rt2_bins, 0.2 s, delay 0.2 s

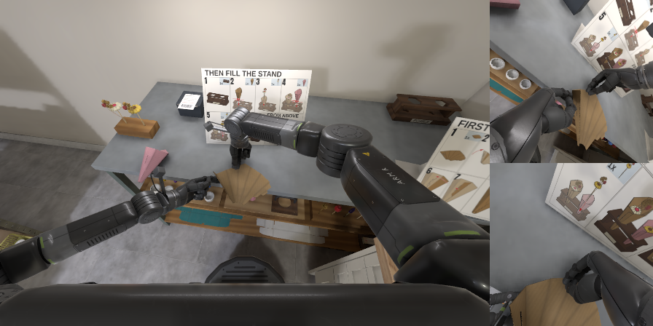R 486 37 14, -53 7 -84, 84 -11 -54, 0, tips 14 42 122, 24 48 124, 5 49 123, -10 42 57, -22 42 52. L 373 107 36, 7 -97 -24, -81 -20 56, 0, tips 33 -78 95, 29 -110 122, 5 -40 64, -10 -37 59, -22 -38 55. Base. Head 0 54. Camera 63 2 621, 59 0 -81, 0 -100 0

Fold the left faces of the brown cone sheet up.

0 128 128 128 128 128 128 255 128 128 128 128 128 128 128 128 128 128 128 129 128 128 129 130 120 134 128 128 128 255 128 128 128 128 128 128 128 128 128 128 128 128 128 128 128 128 128 128 128 128
